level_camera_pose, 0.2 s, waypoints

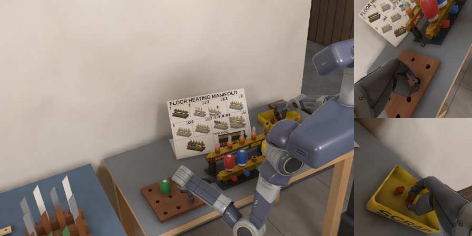R 516 1116 1830, 0 97 24, -39 -22 90, 18, tips 15 29 124, 24 63 126, 7 62 125, -10 43 56, -22 42 51. L -16 1101 1193, 0 100 0, -5 0 -100, 9, tips 15 -29 125, 15 -64 126, 6 -43 75, -10 -40 66, -22 -39 60. Base. Camera 1129, -3 51 86, 100 7 0
R629779708500597524461478590018t500500500i500500500m500500500r500500500l500500500 L496775548500600500495500400009t500500500i500500500m500500500r500500500l500500500 B500500500

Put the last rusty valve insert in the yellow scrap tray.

R629779708500597524461478590021t500498500i500502500m500502500r500499500 L496775548500600500495500400002t499494500i500505500r500500499
